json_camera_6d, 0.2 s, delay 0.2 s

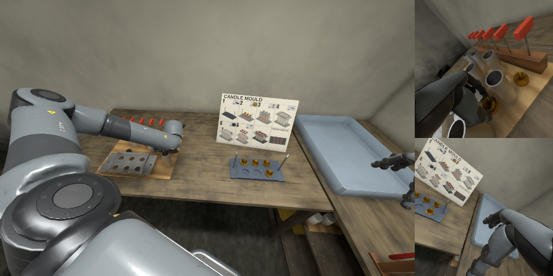R 504 121 375, 1 72 70, 32 -66 68, 96, tips 17 -13 122, 29 106 123, 6 107 125, -18 107 121. L -233 71 754, 1 71 70, 94 23 -24, 15, tips 16 -23 123, 25 -66 125, 6 -44 70, -13 -41 63. Base. Head 27 45. Camera 647, 0 -71 -70
{"right": {"position": [0.504, 0.121, 0.375], "rotation": [-0.948, -0.216, 0.233, 0.318, -0.661, 0.679], "gripper": 0.096, "thumb": [0.017, -0.013, 0.122], "index": [0.029, 0.106, 0.123], "middle": [0.006, 0.107, 0.125], "ring": [-0.018, 0.107, 0.121]}, "left": {"position": [-0.233, 0.071, 0.754], "rotation": [0.335, -0.662, 0.671, 0.942, 0.230, -0.244], "gripper": 0.015, "thumb": [0.016, -0.023, 0.123], "index": [0.025, -0.066, 0.125], "middle": [0.006, -0.044, 0.070], "ring": [-0.013, -0.041, 0.063]}, "base": [0.000, 0.000, 0.000], "head": [0.473, 0.779]}

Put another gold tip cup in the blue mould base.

{"right": {"position": [0.504, 0.121, 0.375], "rotation": [-0.948, -0.216, 0.233, 0.318, -0.662, 0.679], "gripper": 0.096, "thumb": [0.017, -0.013, 0.122], "index": [0.029, 0.106, 0.124], "middle": [0.006, 0.107, 0.125], "ring": [-0.018, 0.107, 0.121]}, "left": {"position": [-0.216, 0.012, 0.684], "rotation": [0.464, -0.622, 0.631, 0.886, 0.325, -0.330], "gripper": 0.000, "thumb": [0.019, -0.039, 0.119], "index": [0.024, -0.051, 0.120], "middle": [0.006, -0.044, 0.067], "ring": [-0.013, -0.042, 0.060]}, "base": [0.000, 0.000, 0.000], "head": [0.472, 0.779]}
